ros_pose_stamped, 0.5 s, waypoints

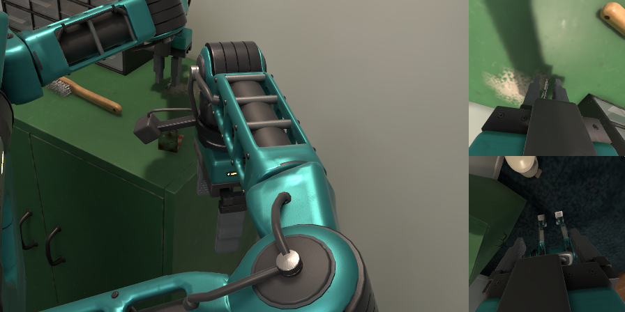R 347 9 215, 0 0 -100, 0 -100 0, 94. L 392 632 40, 0 0 -100, -86 50 0, 28. Camera 189 -490 723, 26 74 -62, 96 -26 9
right_pose: {position: {x: 0.3466, y: 0.0089, z: 0.2146}, orientation: {x: -1.000, y: 0.000, z: 0.000, w: 0.000}}
right_gripper: {position: 0.0940}
left_pose: {position: {x: 0.3920, y: 0.6317, z: 0.0396}, orientation: {x: 0.499, y: -0.867, z: 0.000, w: 0.001}}
left_gripper: {position: 0.0281}

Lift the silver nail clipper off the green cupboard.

right_pose: {position: {x: 0.3464, y: 0.0089, z: 0.2145}, orientation: {x: -1.000, y: 0.000, z: 0.000, w: 0.000}}
left_pose: {position: {x: 0.3872, y: 0.6260, z: 0.0292}, orientation: {x: 0.499, y: -0.866, z: 0.000, w: 0.001}}
left_gripper: {position: 0.0180}
